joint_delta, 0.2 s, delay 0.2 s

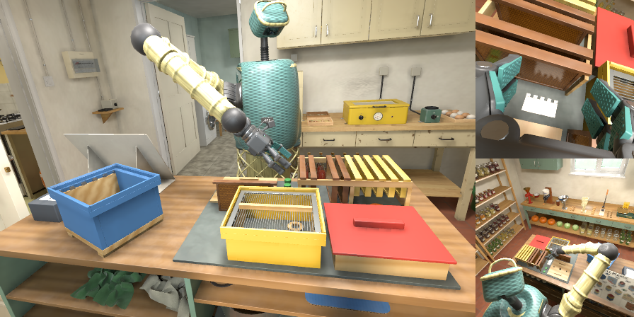R joints 130 29 38 119 3 -13 97, 651 48 161, 9 74 -67, 99 -12 0, 91. Torso joints 609. Base. Camera 1518 -21 497, -94 -10 -34, -8 99 -7

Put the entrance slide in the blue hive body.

R485503500501497509490500
